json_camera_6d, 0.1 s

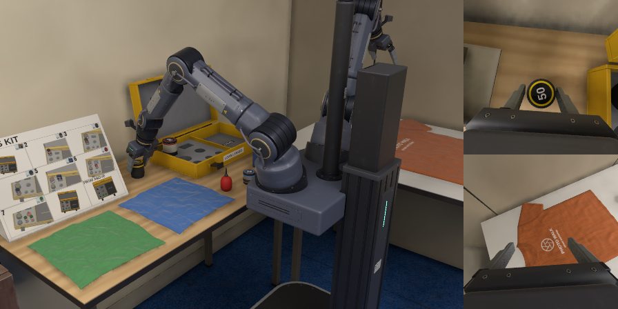R 644 -404 2033, 49 65 58, 50 33 -80, 110. L -356 42 1813, -33 74 59, 63 -29 72, 62. Base. Camera 778, 0 -92 -38
{"right": {"position": [0.644, -0.404, 2.033], "rotation": [0.709, -0.686, 0.163, 0.504, 0.331, -0.798], "gripper": 0.110}, "left": {"position": [-0.356, 0.042, 1.813], "rotation": [-0.706, -0.608, 0.364, 0.625, -0.293, 0.723], "gripper": 0.062}, "base": [0.000, 0.000, 0.000]}

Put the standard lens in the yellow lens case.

{"right": {"position": [0.644, -0.404, 2.033], "rotation": [0.709, -0.686, 0.163, 0.504, 0.332, -0.797], "gripper": 0.110}, "left": {"position": [-0.357, 0.043, 1.813], "rotation": [-0.706, -0.611, 0.359, 0.625, -0.299, 0.721], "gripper": 0.060}, "base": [0.000, 0.000, 0.000]}
